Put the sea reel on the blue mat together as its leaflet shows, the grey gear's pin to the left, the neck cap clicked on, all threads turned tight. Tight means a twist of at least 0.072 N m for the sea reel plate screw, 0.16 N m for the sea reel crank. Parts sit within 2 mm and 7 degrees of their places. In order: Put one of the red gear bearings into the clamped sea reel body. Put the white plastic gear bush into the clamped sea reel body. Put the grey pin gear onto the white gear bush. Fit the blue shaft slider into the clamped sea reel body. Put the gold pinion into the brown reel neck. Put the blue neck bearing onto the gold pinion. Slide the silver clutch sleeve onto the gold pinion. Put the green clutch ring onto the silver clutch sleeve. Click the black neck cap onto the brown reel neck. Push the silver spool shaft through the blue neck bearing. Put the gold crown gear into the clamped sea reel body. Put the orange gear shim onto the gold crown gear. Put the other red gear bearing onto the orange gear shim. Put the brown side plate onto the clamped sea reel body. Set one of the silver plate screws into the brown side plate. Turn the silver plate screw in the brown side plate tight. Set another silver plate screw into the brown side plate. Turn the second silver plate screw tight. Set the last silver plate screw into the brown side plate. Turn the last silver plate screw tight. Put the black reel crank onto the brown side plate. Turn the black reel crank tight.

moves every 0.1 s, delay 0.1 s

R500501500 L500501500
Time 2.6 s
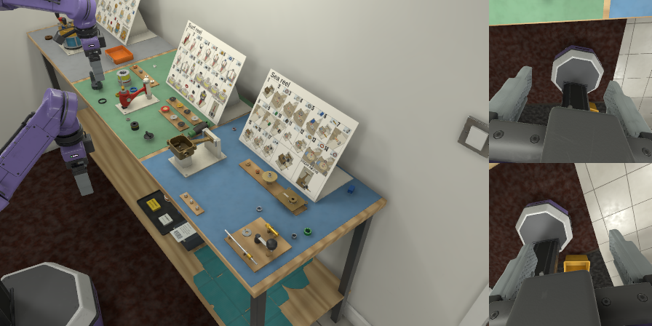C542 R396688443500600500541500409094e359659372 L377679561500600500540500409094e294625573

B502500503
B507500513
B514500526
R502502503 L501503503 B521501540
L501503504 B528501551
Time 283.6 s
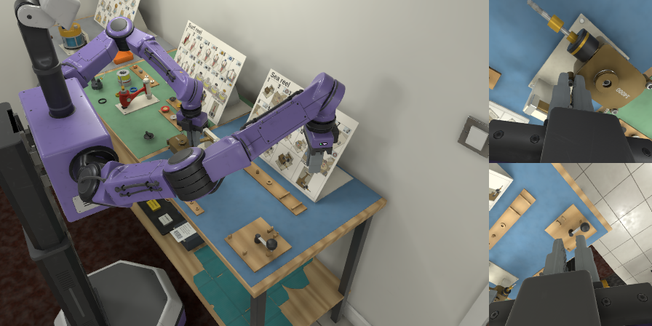C542 R542681446500600500510500401015e471650406 L455735535500600499408500539007e396660590

hold
L500502500500519500500
L500503500500539500500e500513506
L500503500500554500500
L500503501500556500500e500521508
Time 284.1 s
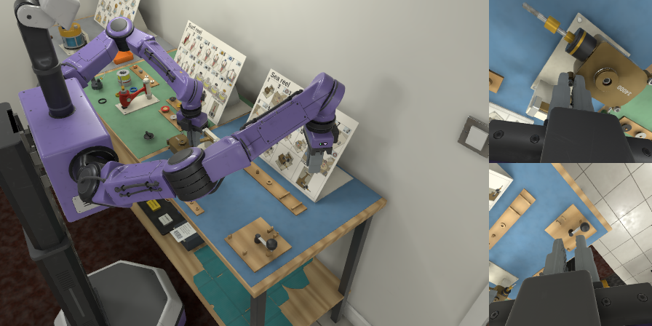C542 R542681445500600500510500401015e471650406 L455735535500600500416500555007e396661590

L500503501500557500500
L499503500500557500500e500523507
L499503500500557500500
L499503500499557500500
L500503500499557500500e500520504
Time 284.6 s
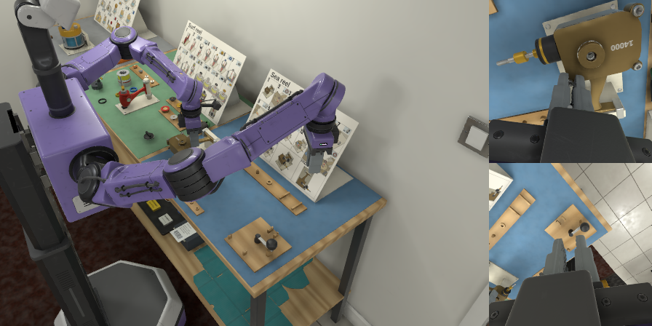C542 R542681445500600500510500401015e471650406 L455735535500600500498500600008e396672594

L500503500500557500500
L500503500500557500500e501521502
L500503501500554500500
L499503501500538500500
L499503501500519500500
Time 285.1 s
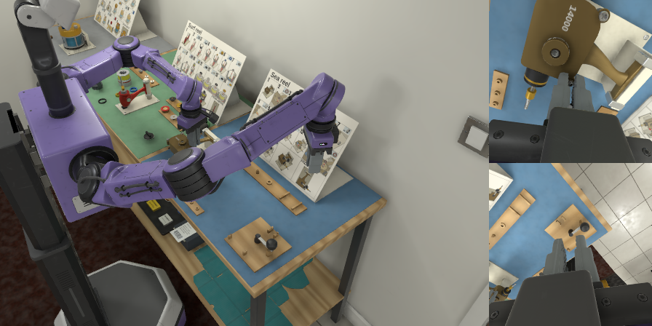C542 R542681445500600500510500401015e471650406 L456735535500600500569500572008e396679595

hold
hold
hold
L500501501500500500500
hold
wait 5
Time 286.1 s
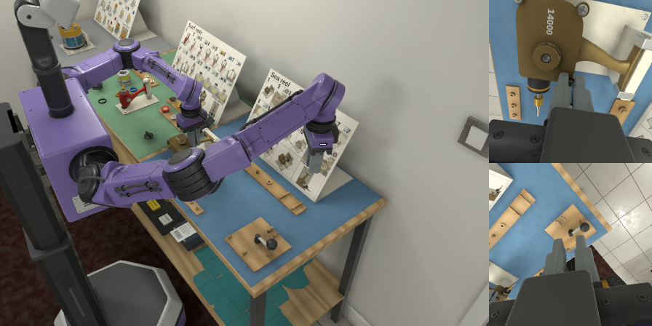C542 R542681445500600500510500401015e471650406 L455735535500600500580500559007e396681595

hold
L500501500500500500510
L500502500500500500508
L500503501
hold
L499502500
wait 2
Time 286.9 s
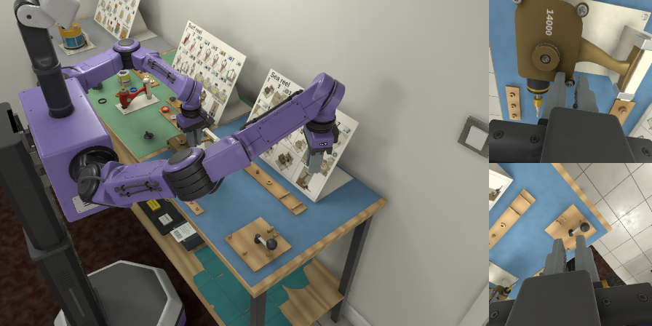C542 R542681445500600500510500401015e471650406 L455736535500600500581500559015e396681595

R496500500500499500500 L499490500500499500500
R492503500500496500504 L499477502500497500500
R484517500500484500500 L497458508500489500500
R478535501500470500505 L493447515500479500500e484460505
R473549501500456500500 L488443527500467500500e474458509
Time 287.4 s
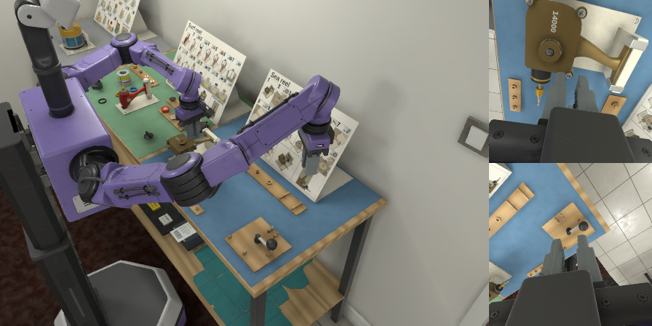C542 R538684446500600500521500402025e470650403 L455726537500600500576500565015e395676595

R471555501500447500505 L484447537500459500500
R470557502500443500500 L481455547500455501500
R470557502500442500505 L478462554500453501500
R470557502500442500500 L476469558500453501500
R470557502500442501500 L475473560500453501500e451485512
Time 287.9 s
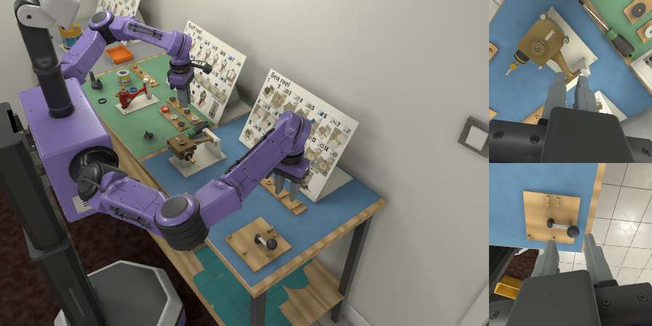C542 R524711446501600500591499458034e466669386 L446703558501600500514500599015e374657602

R470558502500442501500 L474477561500453501500e453491510
R471558502500443500500 L474479562500453501500
R474559502500444500500 L474481563500453501500
R476558501500447500500 L473482563501454501500
R483552500500461500500 L473484564501454501500
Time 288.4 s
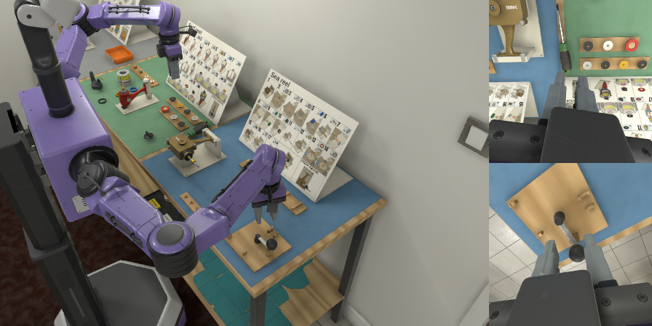C542 R512737447500600500590500543034e462679380 L435693585501600499445501584015e354654605

R489542500501477500500 L473486565501453501500
R496526500501491500500 L473489565500453501500e474503500
L473492565500453501500e478505500
L473496565500453501500e482505500
L473501565501454501500e485504500
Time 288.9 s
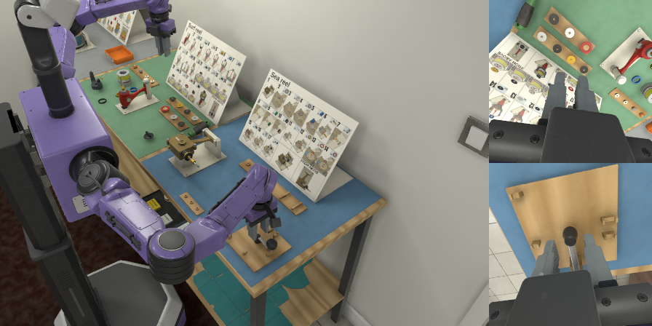C542 R509748447500600500579500561034e461681379 L424687611500600499406501533015e344655606

L476513558501460501500
L480526548501468501500
L487534532501480501500
L492535518501489500500
L497524507
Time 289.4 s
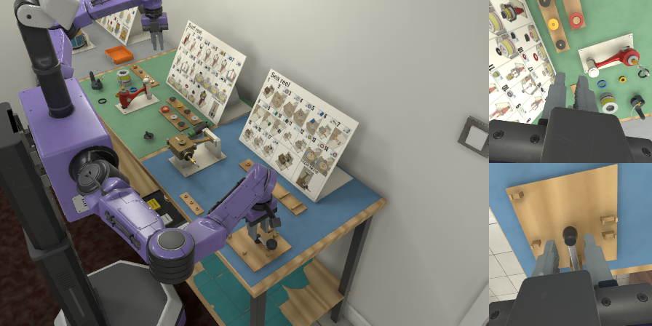C542 R509748447500600500579500561034e461681379 L415697633500600499402500482015e337661607

hold
L500503500
hold
hold
R499506500
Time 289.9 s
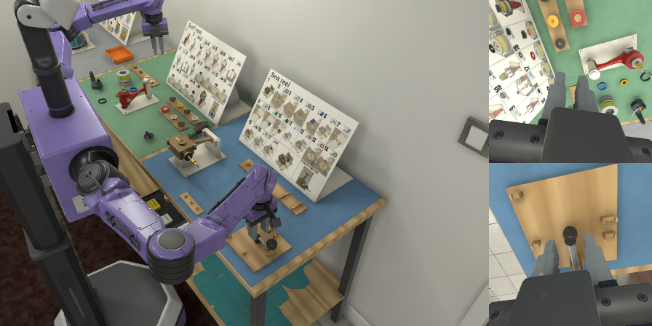C542 R509748447500600501579500561034e461681379 L415700634500600500402500481015e337663607

R499511500
R499515500
R500516500
R500515500
R500513500
